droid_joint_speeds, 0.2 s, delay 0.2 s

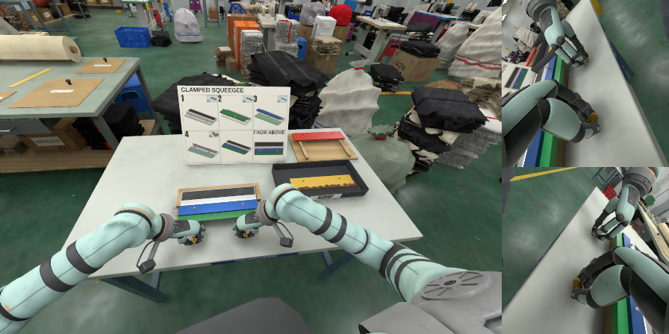R joints 18 38 -29 126 77 -88 10, 352 -110 13, 0 0 -100, 38 92 0, 8, tips 13 30 104, 18 50 105, 4 49 105. L joints 42 40 -51 114 81 -73 7, 382 41 14, 0 0 -100, -18 98 0, 7, tips 13 -28 104, 18 -47 105, 3 -48 105. Torso joints 239. Base. Camera 140 -28 563, 63 -25 -73, -32 -95 4

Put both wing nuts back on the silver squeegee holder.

[0.23, 0.10, 0.10, 0.15, 0.27, -0.24, 0.38, 1.00, 0.000, 0.000, 0.000, 0.000, 0.000, 0.000, 0.000, 0.000, 0.000, 0.35, 0.07, 0.07, 0.01, 0.50, -0.19, -0.02, 1.00, 0.000, 0.000, 0.000, 0.000, 0.000, 0.000, 0.000, 0.000, 0.000, 0.003, 0.000, 0.000, 0.00]
